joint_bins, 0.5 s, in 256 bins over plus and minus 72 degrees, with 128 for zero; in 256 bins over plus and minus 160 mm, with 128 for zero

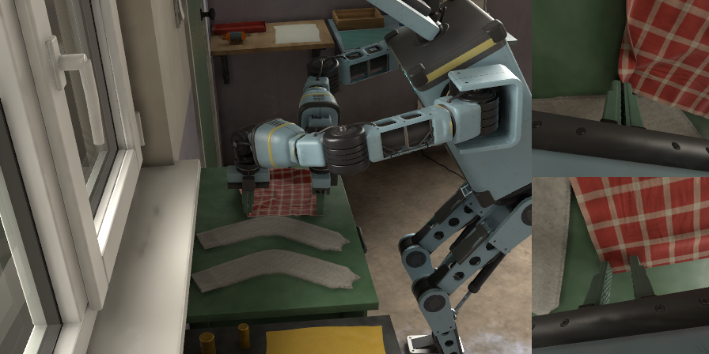R joints 113 -11 -101 77 84 -79 94, 432 139 120, 4 0 -100, -8 -100 0, 26. L joints 114 21 -97 68 86 -77 -40, 630 142 135, 7 0 -100, -100 -4 -7, 2. Torso joints 374. Base. Camera 568 1636 1058, 0 -87 -49, -100 3 -6

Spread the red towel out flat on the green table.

128 128 128 128 128 127 134 14 128 128 128 128 128 128 128 3 128 128 128 128
